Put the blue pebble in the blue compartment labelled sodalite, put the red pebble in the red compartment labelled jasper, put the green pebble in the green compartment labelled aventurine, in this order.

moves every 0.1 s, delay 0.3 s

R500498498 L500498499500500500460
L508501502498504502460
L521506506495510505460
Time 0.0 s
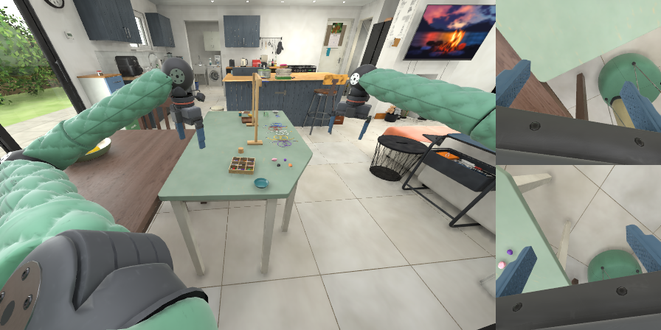C534 R604574416500600500578500437110e635534293 L449568386500600500578500437110e345568343

L531509510493514507460
L532509512492515508460
L531510512493515509460
Re493502506 L530510511494515509468e533464533
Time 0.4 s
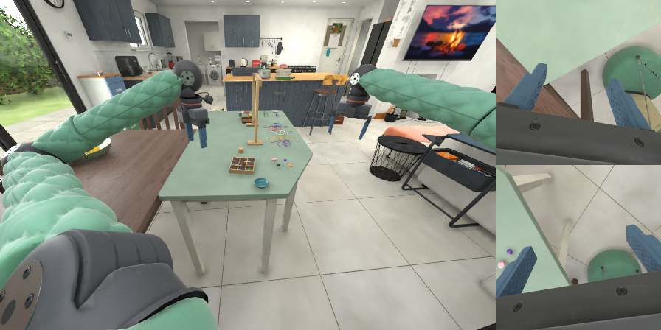C534 R605574416500600500578500437110e635534294 L457571389493600494569500428062e351561351

L529510511495515509500e534459530
R499498498 L530510512494516509500e538450529
L531511513495516510500e543445528
R500499499 L529513512496514509500e544447524
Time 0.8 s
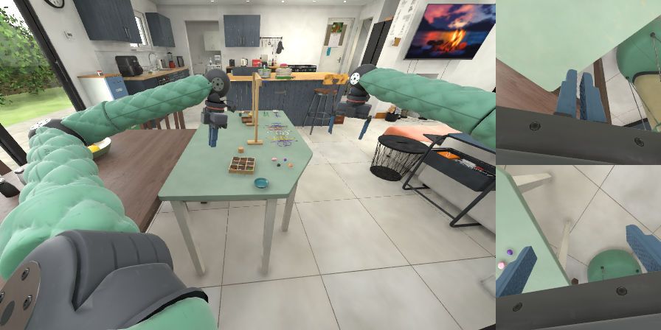C534 R604573416500600500578500437110e635534293 L469575394479597487553500415006e363548363

L527513512497514509500e547446521
L526513512497514509500e554443519
L526515511498514510500e559443516
L526516512498515510500e566444514
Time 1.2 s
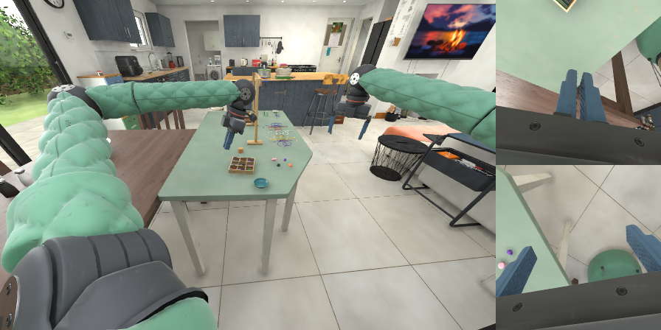C534 R604574416500600500578500437110e634534293 L481582400462592487533500406006e380525373

L526519512499516511500e572451513
L525523513499516511500e572467515
L521527512500517512500e566486518
L514530509501516511500
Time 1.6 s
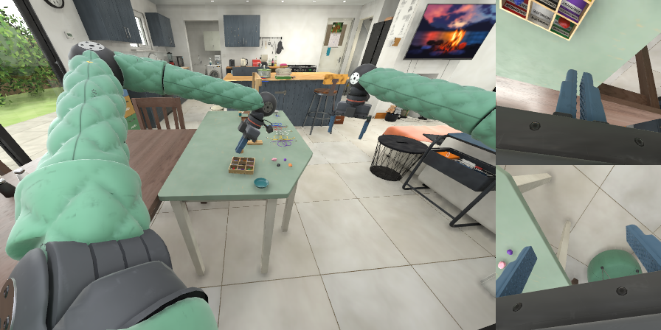C534 R604573416500600500578500437110e634533293 L491589406446584493512500401006e404502378

L508523504501512508500
R499498498 L503510501
hold
hold
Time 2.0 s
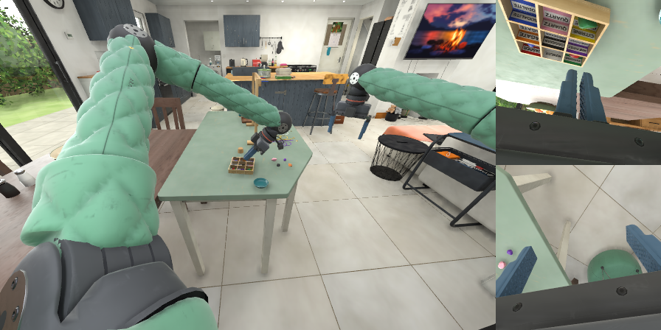C534 R604574416500600500578500437110e633533293 L498601410433574506490500400006e425497383

hold
hold
R500499499 L500498499
L500496498
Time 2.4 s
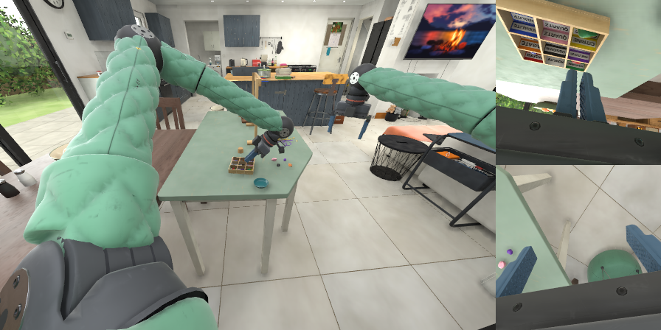C534 R604573416500600500578500437110e634533293 L498602410433574507489500401006e426498384

hold
hold
hold
L500500499
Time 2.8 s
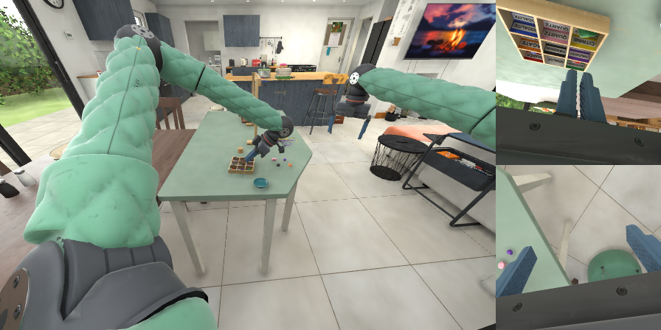C534 R604574416500600500578500437110e634533293 L498601410433574507489500401006e426497383

L499506499
L499513499
L499517498
L499518498
L499515499
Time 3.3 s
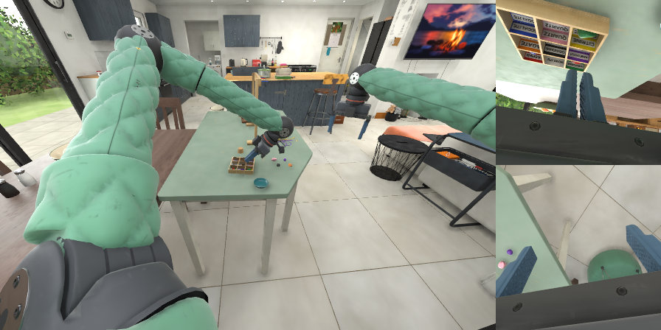C534 R604574416500600500578500437110e634533293 L498603410433574507489500401006e427499384

L500511499
L500506499
L500502499500500500513
L500500499
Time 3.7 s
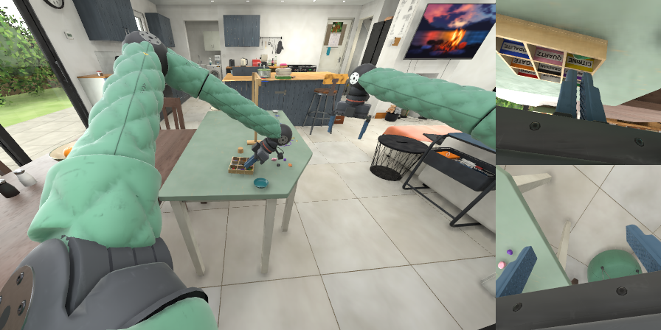C534 R604574416500600500578500437110e634533293 L497611410433574507489500401006e429501386

hold
hold
L500497499500500499500
L500491499500500498500
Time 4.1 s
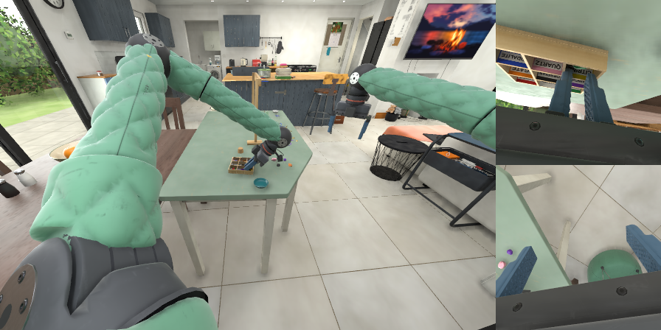C534 R604574416500600500578500437110e634533293 L497613410433574507489500401016e429502386

L499483499500500495500
L496477498499502490500
L492476497499504486500
L490478498498505484500e450516490
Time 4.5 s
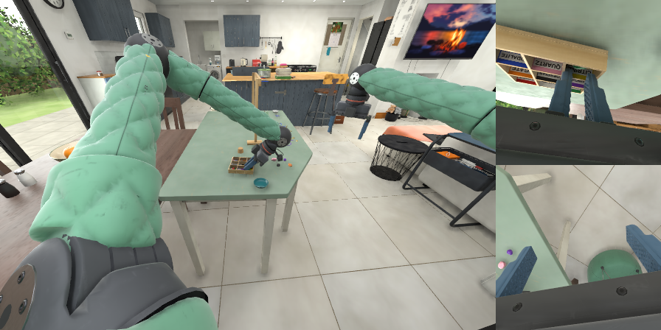C534 R604574416500600500578500437110e634533293 L497611410435575507489500401016e426501385

L489483499497505484500
L488486500497505485500
L488487499498505487500
L488488499497506487500
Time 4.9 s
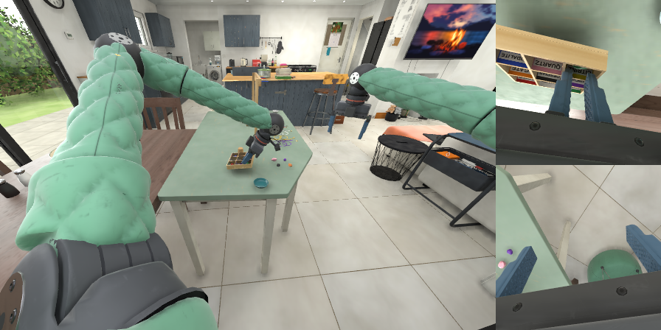C534 R604573416500600500578500437110e634533293 L494602410452588508484500401016e403506379

L488489500497506486500
L487490501497506486500
L486491501496506487500
L485492501496506487500
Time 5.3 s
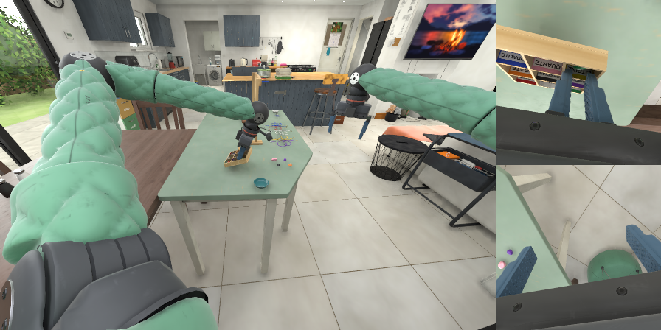C534 R604574416500600500578500437110e634533293 L489598410472596507476500403016e383517373

L486492502496506487500
L485492502495506487500
L484492503494506487500
L483493504494507486500
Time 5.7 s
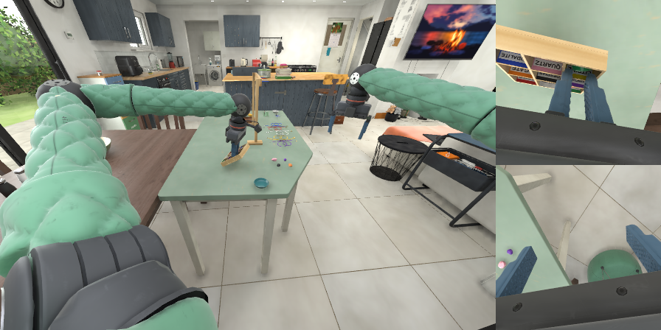C534 R604574416500600500578500437110e634534293 L484595411492600503467500406016e368534366

L482494505494508485500
L479495508492509483500
L477495510489511480500
L475500513487512478500
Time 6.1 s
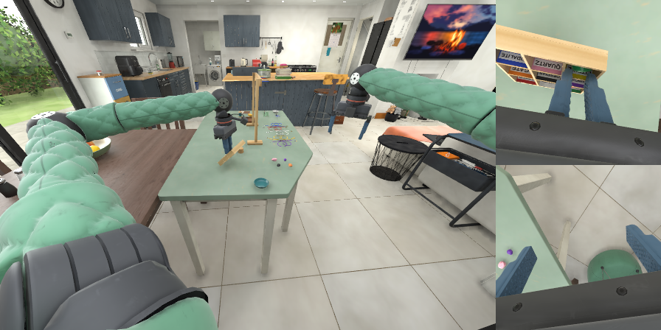C534 R604574416500600500578500437110e634534293 L477592413512599494458500409016e357555358

L475504514486511478500e494523490
L477509514485509479500
L481511513485507480500
L485509511487504482500
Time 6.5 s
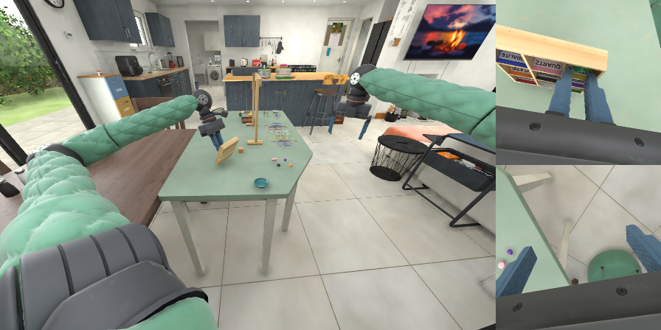C534 R604574416500600500578500437110e635534293 L467592418538589474444500417016e352573352

L487504509487501484500
R500498498 L489501507487500485500
L489500507487500484500
L490501506488500485500e503494505
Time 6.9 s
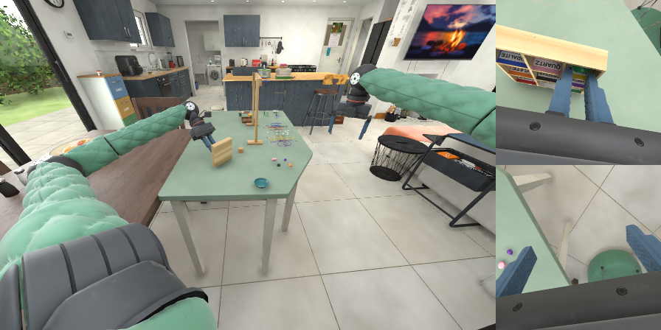C534 R604574416500600500578500437110e635534293 L459597424557568454437500422016e352579349

L491502506488500485500e503490506
L492502505489500486500e503489506
L493502503490500488500e505496507
L496500500494500492500
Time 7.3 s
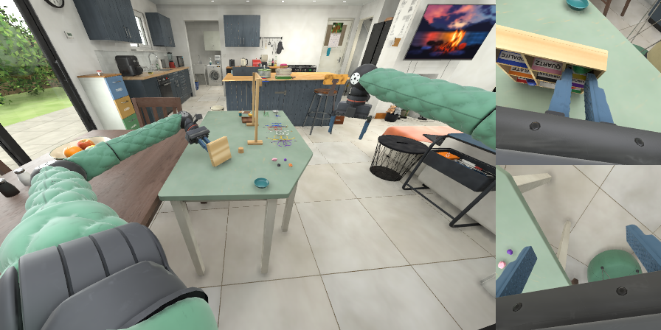C534 R605574416500600500578500437110e635534293 L455598428570544443437500423016e352581349

hold
L500497497
hold
hold
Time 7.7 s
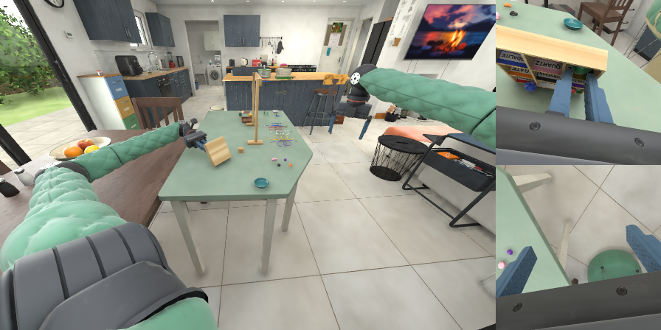C534 R605574416500600500578500437110e635534293 L453599430575526439437500422016e353583350

hold
L506495493504500504500
L511491489508500509500
L515486485512500515500
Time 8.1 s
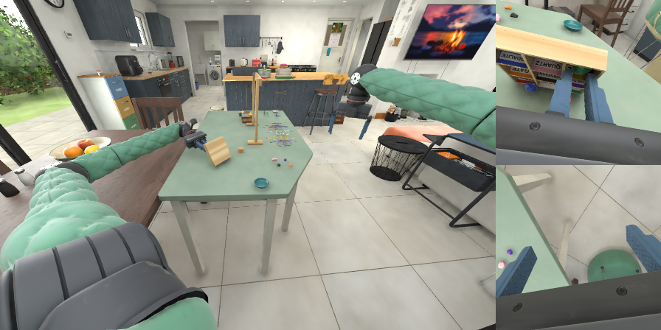C534 R605573416500600500578500437110e635534293 L452599430575526439437500422016e353583350

L516484485514500518500
L518482483517498521500
L519483482519496524500
L522487481519493526500
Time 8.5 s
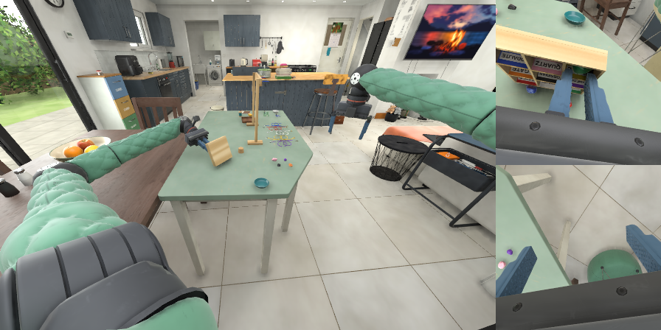C534 R605573416500600500578500437110e635534293 L457596426570545444437500422016e352582349

L525490481519491528500
L527496482518489528500
L528500483517488528500
L526503486514489525500
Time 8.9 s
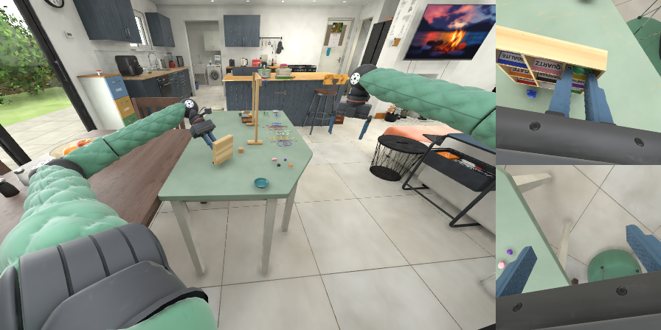C534 R604573416500600500578500437110e635534293 L466591419550579465443500418016e352575351

L524503489511490522500
L520504491509492519500e528437524
L518504492508493518500e533439524
L516505494506493517500e536443523
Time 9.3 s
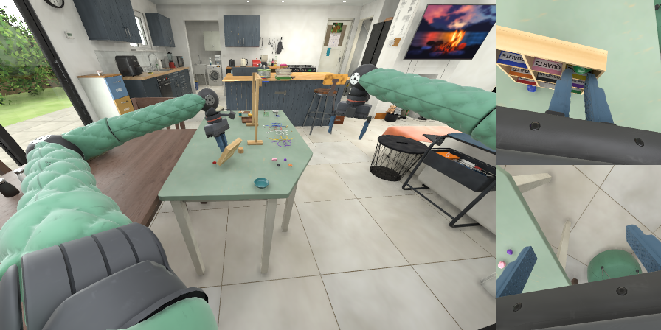C534 R604574416500600500578500437110e635534293 L477592413519598491458500409016e358553359

L516504495505493516500
L515505496505493515500
L515506496505494515500
L514507497505494516500
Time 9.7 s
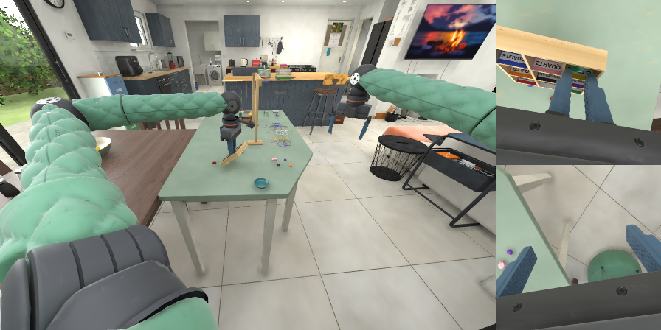C534 R604574416500600500578500437110e635534293 L484595411492600502468500405016e372530368

L515508497504494517500
L514509498504493517500
L513511498504493517500
L512514499503494518500e568482521
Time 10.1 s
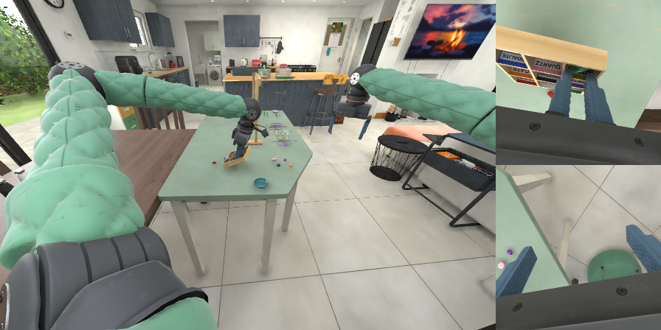C534 R604574416500600500578500437110e634534293 L490598410469595507477500403016e392511376

L511518499503495518500e568492521
L508519499502496515500e559499518
L505518498502498510500e546502513
L502513498501499506500e530504509
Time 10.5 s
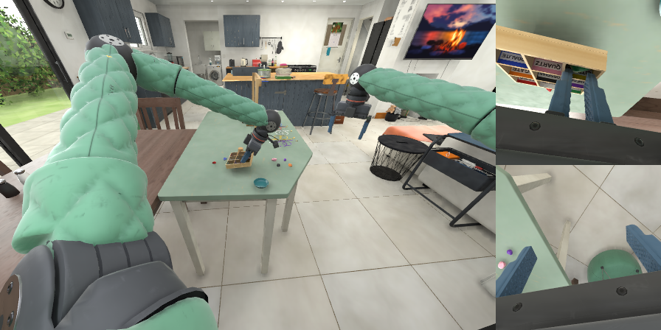C534 R604574416500600500578500437110e634534293 L496604410445583507486500401016e417501383

L501507498501500503500
R499498498 L500503499
L500500499500500500492
R500499499
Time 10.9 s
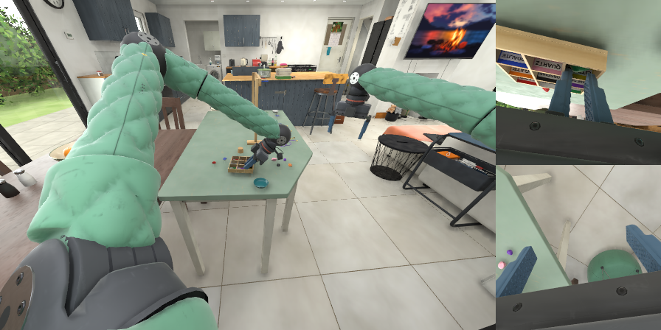C534 R604573416500600500578500437110e634533293 L497612409434575507490500401016e429501386

hold
hold
L500499499
R500498498
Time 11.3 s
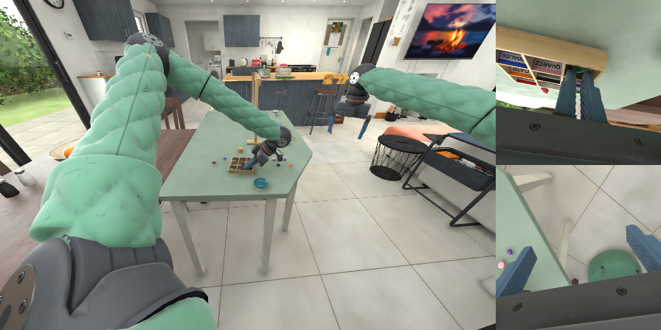C534 R604573416500600500578500437110e634533293 L497612410434575507490500401006e429501386

hold
hold
hold
L500491499
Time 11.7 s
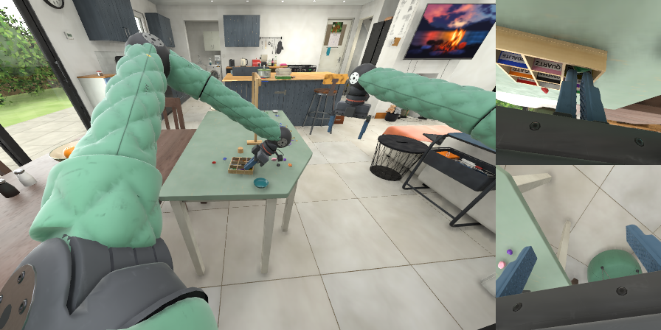C534 R604573416500600500578500437110e634533293 L497612410434574507490500401006e429501386

L500485499500500499500
L499484500499500491500
L497489502498500482500
R498498499 L494492504498500477500
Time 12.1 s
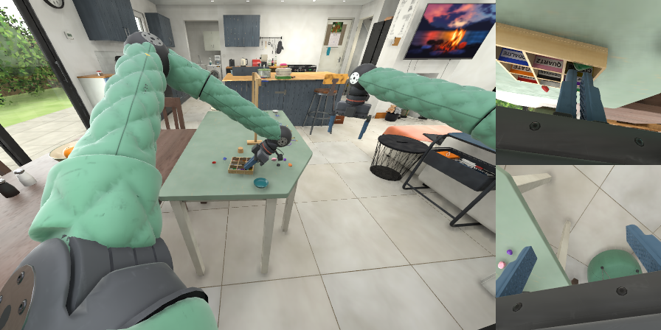C534 R604574416500600500578500437110e634533293 L497610410434575507490500401006e428500385

L493496504498500478500
L494497504498500479500
R502499498 L495497504498500479500
L494497505498500479500
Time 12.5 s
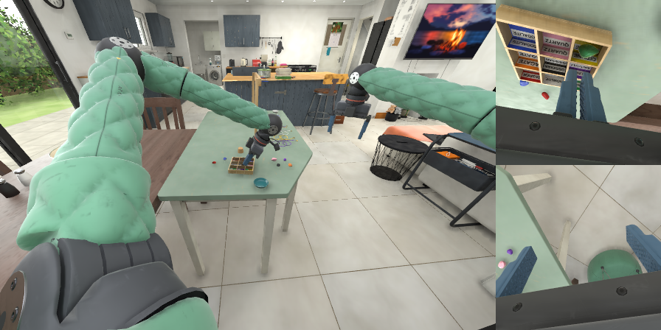C534 R603573416500600500578500437110e634533293 L496607412458591504490500401006e406507381

L493498504498500480500
L493497504498500480500
L493497504498500479500
L494497504498500480500
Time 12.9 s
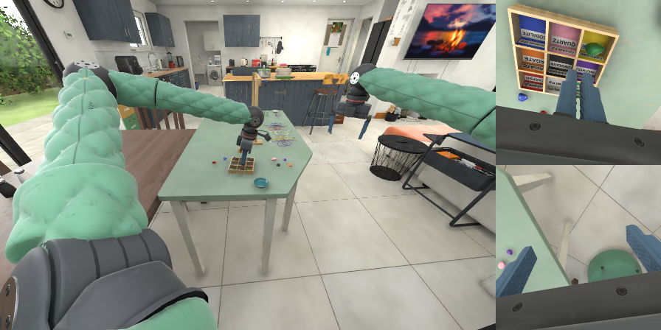C534 R604573416500600500578500437110e634534293 L493606414486599501489500401006e384521375

L494498504498500480500
L494497505498500479500
L493497505498500478500
L492497505498500477500
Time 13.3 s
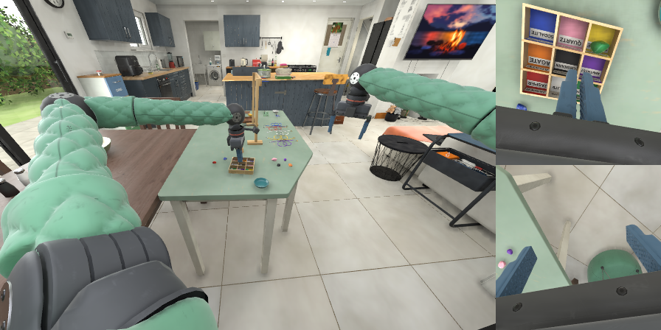C534 R604573416500600500578500437110e635534293 L491606416515599498489500401006e367540366

L492497505497500476500
L492498505497500474500e481546475
L493499505498500475500e483539475
L495500502499500483500e491523485
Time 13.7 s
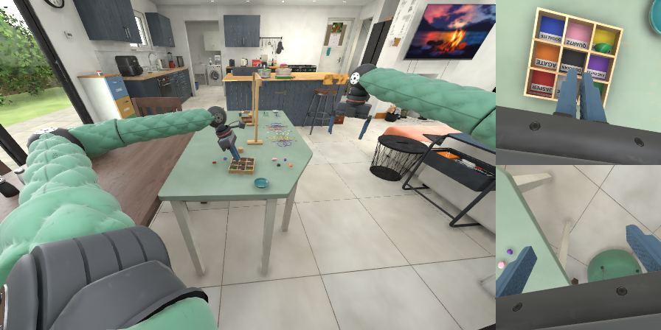C534 R604573416500600500578500437110e635534293 L488605419547588495489500401006e354564355

Le499503498
hold
R501499499 L501498499
L500500499
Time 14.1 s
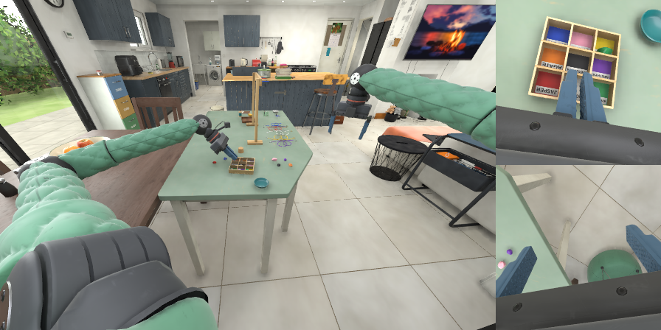C534 R604573416500600500578500437110e635534293 L486606421567574493489500401006e350576347

R499498499 L500506498
L500513497500499500500
L500514498
L500512498
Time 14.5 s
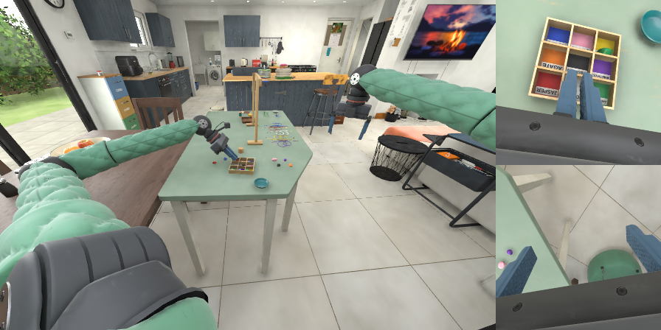C534 R604574416500600500578500437110e635534293 L486607421567574493489500401006e349576347

L500507498
L500503499500500500513
L500500499
hold
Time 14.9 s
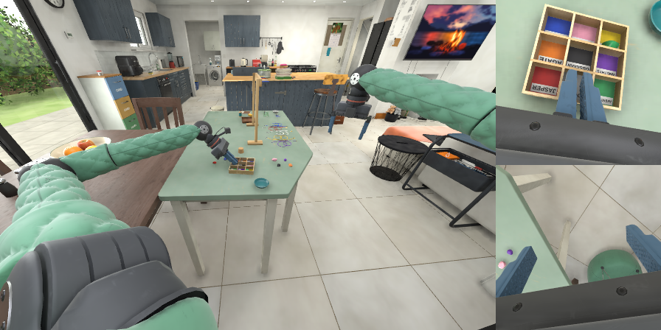C534 R604574416500600500578500437110e635534293 L486613420567574493490500400006e349577347

hold
L500497498
L500490498500500502500
R500498498 L501482498501501505500
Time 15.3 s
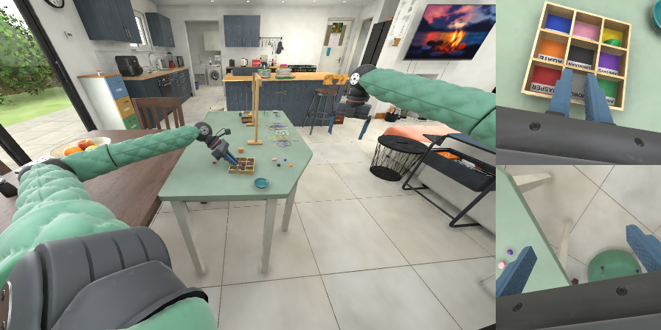C534 R604574416500600500578500437110e635534293 L486613420567574493490500400016e349577347

L501476499502503510500
L501473499502506516500
L501474499503509519500
L501478499504512519500
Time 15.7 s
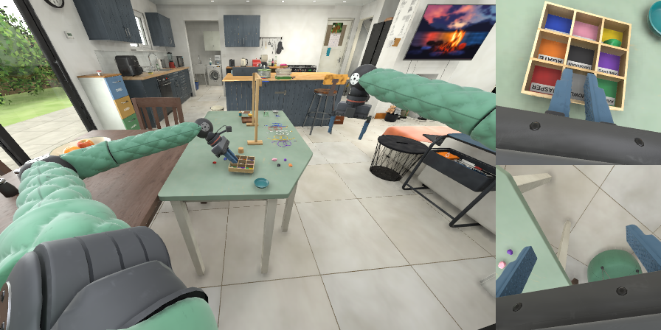C534 R604574416500600500578500437110e635534293 L486607420558581493487500401016e351573349

L501480498505514520500
L501482497506514521500
L502484495508515521500
L503484494510517522500e533450522
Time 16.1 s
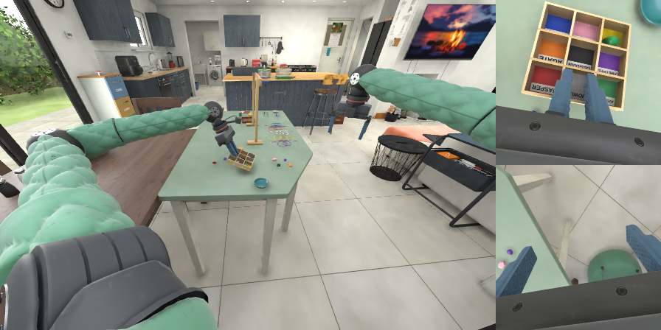C534 R604574416500600500578500437110e635534293 L487599420535593490472500404016e359553360

L503484491512518523500e535452520
L503486488514519523500e532457516
L501488484516521523500
L500492482517521521500
